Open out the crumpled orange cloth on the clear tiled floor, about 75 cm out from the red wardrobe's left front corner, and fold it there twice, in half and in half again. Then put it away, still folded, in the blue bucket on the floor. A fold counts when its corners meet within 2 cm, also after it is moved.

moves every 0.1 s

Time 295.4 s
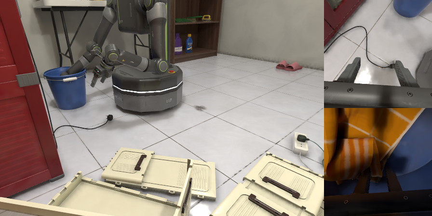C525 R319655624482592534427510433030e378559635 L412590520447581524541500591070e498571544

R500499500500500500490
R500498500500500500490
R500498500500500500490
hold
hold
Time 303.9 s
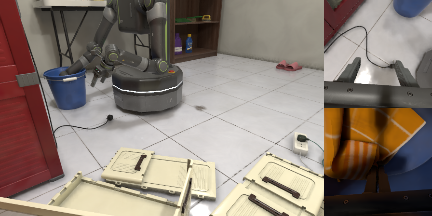C525 R319654624483592534427511433003e378559636 L412590520447581524541500591070e497571544

R500500500
hold
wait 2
R500499500500500500514
hold
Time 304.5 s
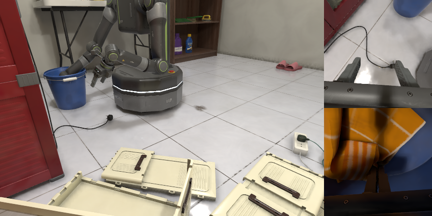C525 R318654624483592534427511433003e377559635 L412590520447581524541500591070e497571544

hold
R501499501
hold
hold
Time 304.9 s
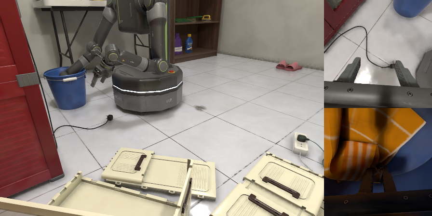C525 R319654624483592534427511433017e378559636 L412590520447581524541500591070e497571544

R500499500
hold
hold
R498499502500500501500
R496499504500499502500
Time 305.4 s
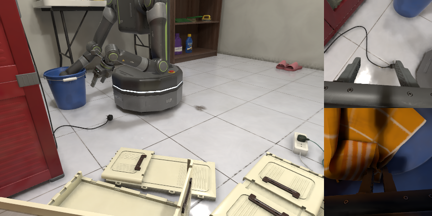C525 R318654624482592534427510433017e377559636 L412590520447581524541500591070e497571544

R497499503
R499499501500500501500
R500499500
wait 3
R500499500500500500492
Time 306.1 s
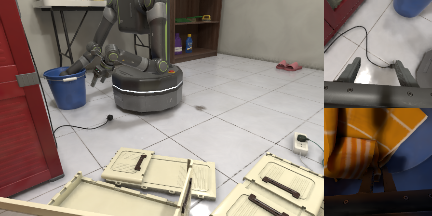C525 R317654625481592534427510432017e378559636 L412590520447581524541500591070e498571544

R500499500500500500492
R500499500500500500492
hold
R500498500500500500495
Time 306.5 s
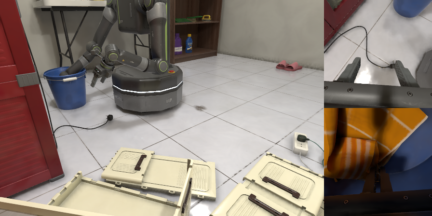C525 R317654625481592534427510432007e377559636 L412590520447581524541500591070e497571544

hold
hold
hold
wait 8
R501498500
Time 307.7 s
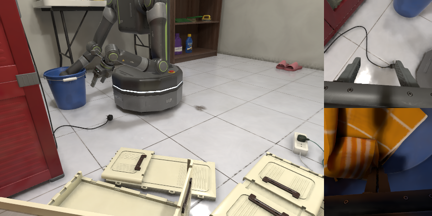C525 R317654625481592534427510433002e377559636 L412590520447581524541500591070e497571544

R501496500
R501495500
R500493500
R500494501
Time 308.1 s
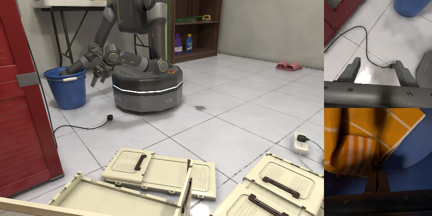C525 R317652625481592534427510432002e379560638 L412590520447581524541500591070e497571544

hold
hold
hold
R501494500502498499500
R502490501503497498500
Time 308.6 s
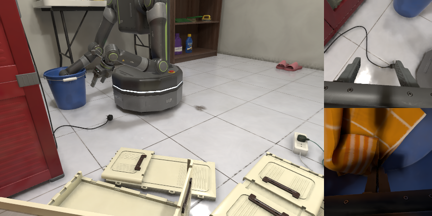C525 R317651625481592535428511432002e380561639 L412590520447581524541500591070e497571544

R503489502504497497500
R503490502504497497500
R503489501504496497500
R503490502503496498500
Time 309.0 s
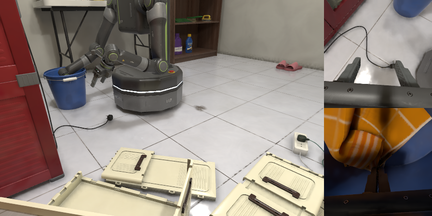C525 R319646626483590539432518429002e381562640 L412590520447581524541500591070e497571544

R501494501502498499500
hold
R500499500
hold
hold
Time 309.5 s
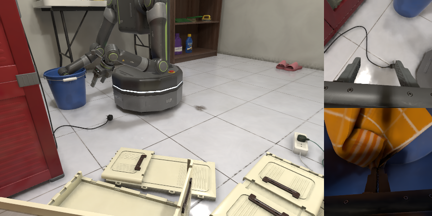C525 R319645626483590541433520428002e382562640 L412590520447581524541500591070e497571544

R500505498498502500500
R501510497496504501500
R500511496496504502500
R500512497496504502500
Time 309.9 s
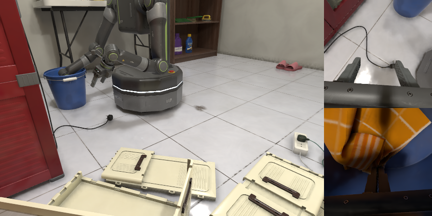C525 R319648625484591538430517430002e380561638 L412590520447581524541500591070e497571544

R499511499497503502500
R498509502498502503500
R497505504500501504500
R497502507502501503500
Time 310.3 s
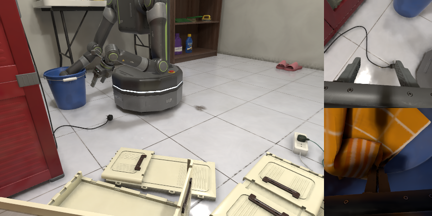C525 R318653625481591536427511433002e378560637 L412590520447581524541500591070e497571544

R497500507503500502500
R497500506503500502500
R499500503
R500499501
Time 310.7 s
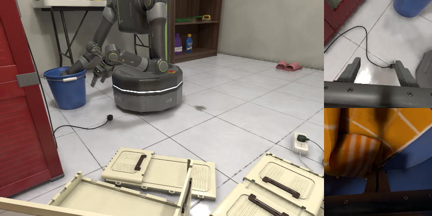C525 R317654627479590539427512433002e377559635 L412590520447581524541500591070e498571544

hold
hold
R500499501500500500526
hold
hold
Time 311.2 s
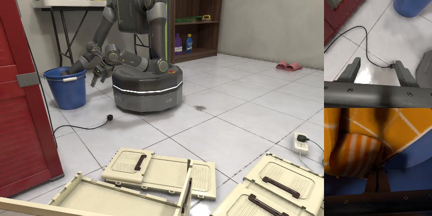C525 R317654628479590539427512433006e377559635 L412590520447581524541500591070e498571544

hold
hold
hold
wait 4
R501498500
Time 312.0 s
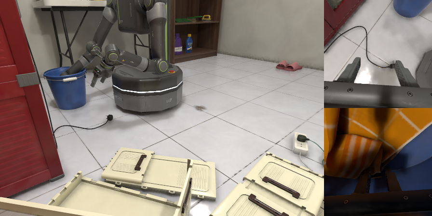C525 R317654628479590539427512433028e377559635 L412590520447581524541500591070e497571544

R501495499
R500492498
R500489496500500499500
R501488497
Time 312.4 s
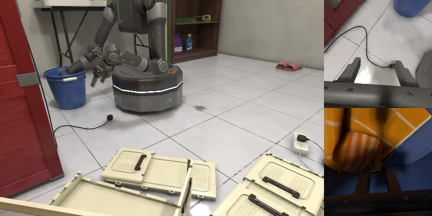C525 R317650626480590539427513433028e379560637 L412590520447581524541500591070e497571544

R501486496499500500500
R501483493498500500500
R502480490496501499500
R501478488495502498500
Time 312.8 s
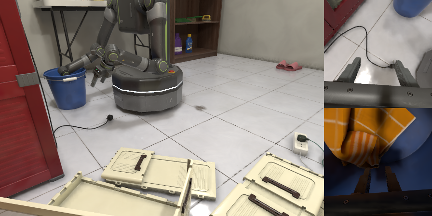C525 R318643623481592535426510433028e383563641 L412590520447581524541500591070e497571544

R501479489495502498500
R500482489496502499500
R500489493
R500496497499501500500
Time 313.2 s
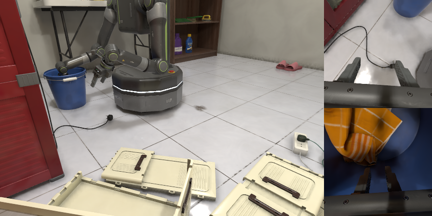C525 R317637619483593532425509435028e383563643 L412590520447581524541500591070e497571544

hold
hold
R504490499499500502528
R509481497499500504500
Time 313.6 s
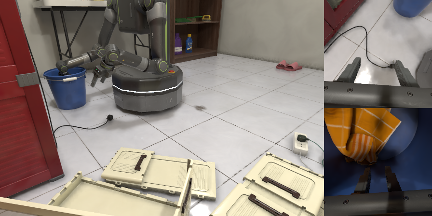C525 R319634619482593530424506435028e385564644 L412590520447581524541500591070e497571544

R513475496499501505500
R514471495498501505500
R514468495497502506500
R514467494497502507500
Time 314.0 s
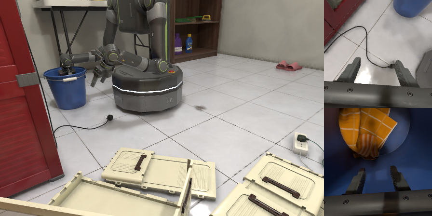C525 R325621616474593527423497437056e394568647 L412590520447581524541500591070e497571544

R514465495498502507500
R514466495498502507500
R512471496498502506500
R509478497498502504500
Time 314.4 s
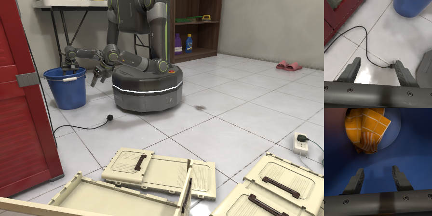C525 R330608614466591525422488439056e403571647 L412590520447581524541500591070e497571544

R504488498
hold
hold
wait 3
R500500499
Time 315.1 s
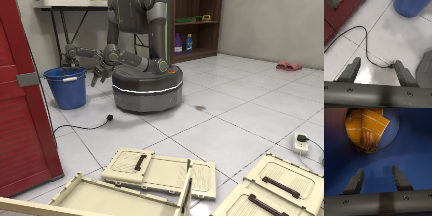C525 R331606614466591525421487440056e404571647 L412590520447581524541500591070e497571544

hold
hold
hold
R500506497496505498460
R498514494491510496460
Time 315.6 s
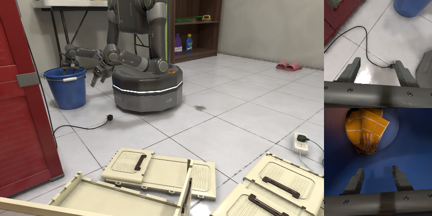C525 R331607613468592524419487442056e403571646 L412590520447581524541500591070e497571544

R497521491487514495460
R497525490485517494500
R497527489484518493460
R497526489484517493467
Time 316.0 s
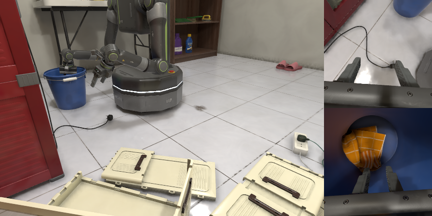C525 R329618609480598510407485467025e396569650 L412590520447581524541500591070e497571544

R497526488485516493500
R499527487487515493500
R500528486488513492500
R501529484489511492500
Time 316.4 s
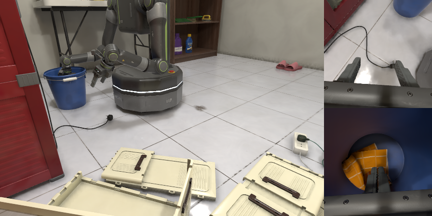C525 R329631603492599493401492492002e391567651 L412590520447581524541500591070e497571544

R501529485490510492500
R501528485490510493500
R501527487490510494500
R501525488492508494500
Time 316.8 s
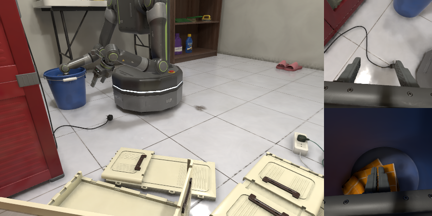C525 R329644596502598479400503508002e385565647 L412590520447581524541500591070e497571544

R501521491495505497500
R501518494
R502517496500500500500
R501515495
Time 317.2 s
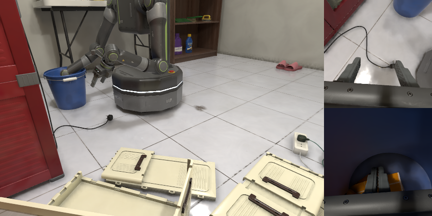C525 R329653593504597475401507512002e380562640 L412590520447581524541500591070e497571544

R501512497
R500508499
R497503501500500501500
R494500502500500502500
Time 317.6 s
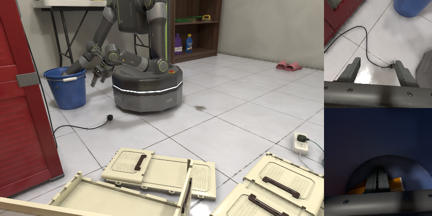C525 R329657593503597475401507512002e377558636 L412590520447581524541500591070e498571544

R492499502501500503500
R492499502
R493497501500500502500
R494494501500500502500
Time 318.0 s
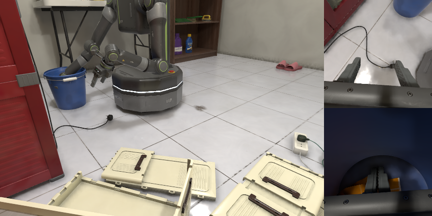C525 R325657593500597475401503512002e374557635 L412590520447581524541500591070e498571544

R498491501
R499486500
R502481504502500500500
R502475506505500500500
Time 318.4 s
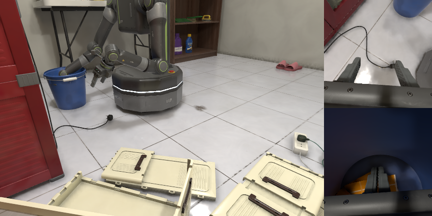C525 R325651594499597477401502512002e379561640 L412590520447581524541500591070e498571544

R503471508507501500500
R503468509508502500500
R504466510509503500500
R504465509510505499500
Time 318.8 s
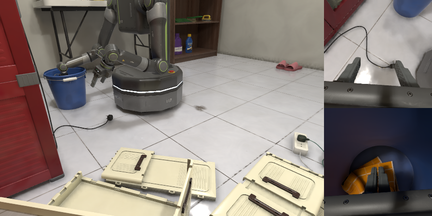C525 R326639597499599487401501514002e384564645 L412590520447581524541500591070e498571544

R504469508510505499500
R503475506508504499500
R502486503504503499500
hold
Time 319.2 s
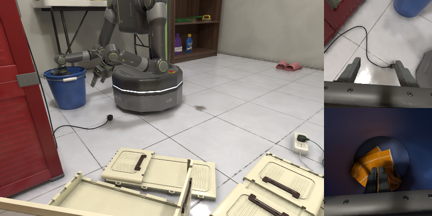C525 R327627600499600500402499521002e385565645 L412590520447581524541500591070e498571544

hold
hold
R501504500500491499530
R502508501499482498500
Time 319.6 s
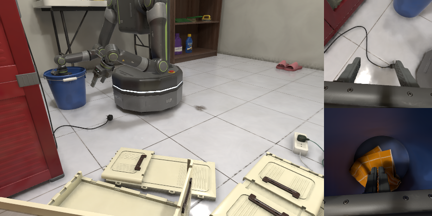C525 R328628600501600500401501512002e385565645 L412590520447581524541500591070e497571544

R502511502499477498500
R502511502499476499500
R502511501499475498500
R502511501498475498500
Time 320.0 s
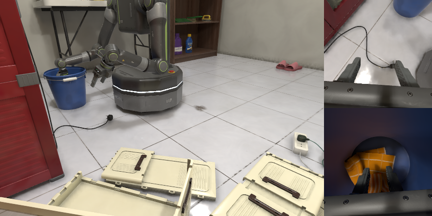C525 R329634601504600499403504476032e384564644 L412590520447581524541500591070e497571544

R502511501498476498500
R502512501499476498500
R502511500498475499500
R502511500497475499500
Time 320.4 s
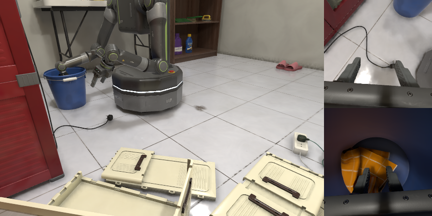C525 R330639601507600498419505441032e382563643 L412590520447581524541500591070e497571544

R502511500497476499500
R501511499496476500500
R502511499496475500500
R502511499496475500500
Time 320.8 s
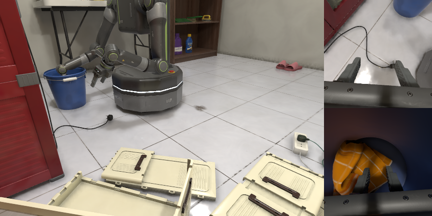C525 R330645601509599496446502416032e381562641 L412590520447581524541500591070e497571544

R501511498496476500500
R501511498496477500500
R501511498497481500500
R502512499498486500500
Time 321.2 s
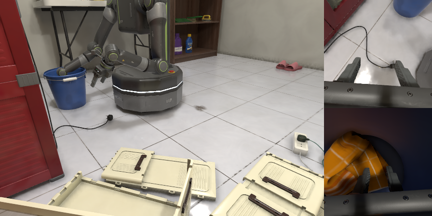C525 R331650600511599494475497403032e378560638 L412590520447581524541500591070e497571544

R501511498499492500500
R501512498
R500510498
R501507500
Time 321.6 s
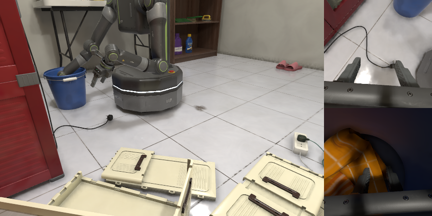C525 R331655599512599494480497402032e374556633 L412590520447581524541500591070e498571544

hold
R500500500
hold
hold
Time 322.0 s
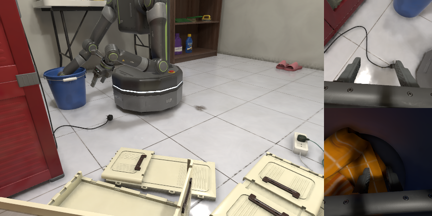C525 R331656599512599494480497402032e373555631 L412590520447581524541500591070e498571544

hold
hold
R501498501
hold
hold
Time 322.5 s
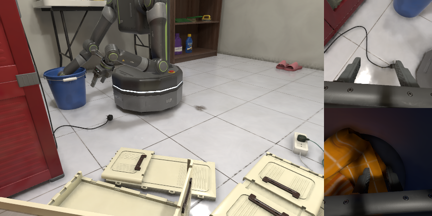C525 R331656600512599494479497402032e373555632 L412590520447581524541500591070e498571544

hold
R501498501500500500468
R501499501
hold
hold
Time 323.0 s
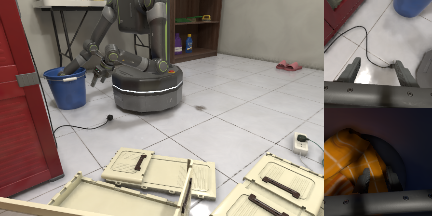C525 R331656600512599495479497402027e373555632 L412590520447581524541500591070e498571544

hold
hold
hold
hold
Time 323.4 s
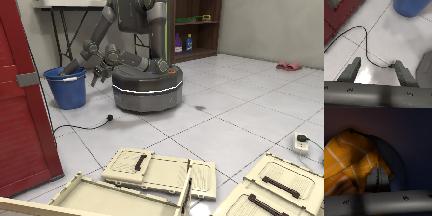C525 R331656600512599495480497402003e373555632 L412590520447581524541500591070e498571544

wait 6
R500499500
hold
hold
hold
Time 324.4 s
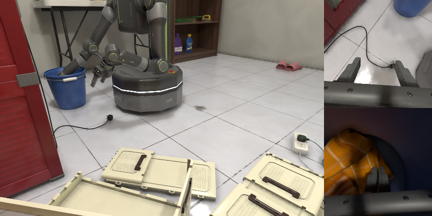C525 R331656600512599495480497402003e373555632 L412590520447581524541500591070e498571544

R501497500
R501495500
R501495500
hold
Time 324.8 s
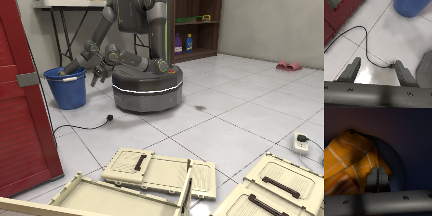C525 R331655600512599495480497402003e375557633 L412590520447581524541500591070e498571544

hold
R500499501
hold
hold
R504498501499500499500
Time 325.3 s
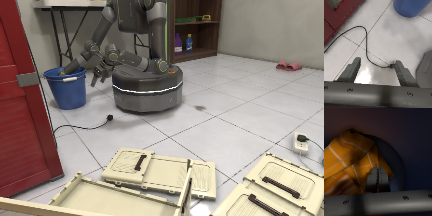C525 R331654600512599495480497402003e375557634 L412590520447581524541500591070e498571544

R507497502498499498500
R509497503497498498500
R509497503497498497500
R509498504498499496500
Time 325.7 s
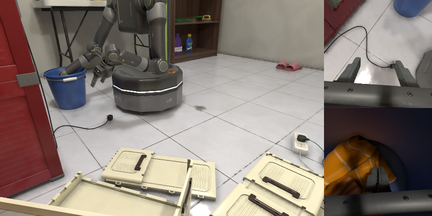C525 R334654601515598491482494402003e378560638 L412590520447581524541500591070e498571544

R508499504499498496500
R508500503499498496500
R508500503500498496500
hold
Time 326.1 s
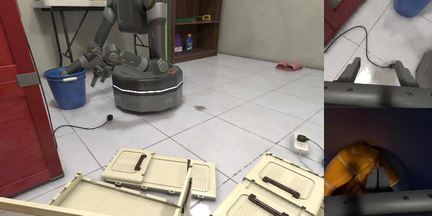C525 R338654602522597491484494401003e378560639 L412590520447581524541500591070e497571544

hold
hold
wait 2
R500500500
hold
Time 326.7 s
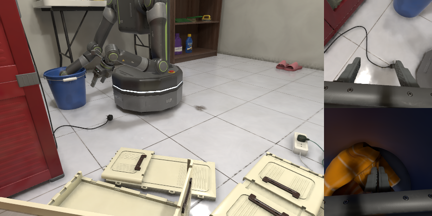C525 R338654602522597491484495401003e378560639 L412590520447581524541500591070e497571544

hold
hold
R503500503500499497500
R505501505501499495500
R503500504
